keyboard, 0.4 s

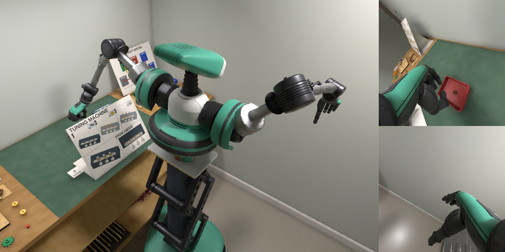R 621 674 956, 0 100 0, 60 0 80, 96, tips 15 -12 123, 21 106 124, 4 106 125, -13 107 122, -28 104 102. L -619 989 1250, -1 100 0, 84 1 54, 8, tips 18 -30 107, 18 -64 108, 7 -43 74, -10 -40 66, -21 -39 60. Base. Camera 1092, 3 62 78, 100 -5 0

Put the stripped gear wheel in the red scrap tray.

L> d6 r31 w11
